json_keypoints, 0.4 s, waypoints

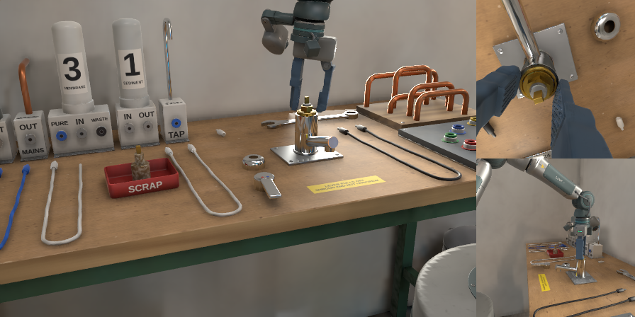R 543 176 115, 5 11 -99, 45 88 12, 41. Camera -399 479 360, 92 -16 -35, -19 -98 -3
{"arm": {"points": [537.1, 162.4, 233.7, 529.6, 148.7, 110.9, 557.0, 202.4, 118.2]}}

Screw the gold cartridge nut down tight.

{"arm": {"points": [536.2, 162.3, 233.6, 540.3, 148.4, 110.6, 515.9, 203.4, 118.6]}}
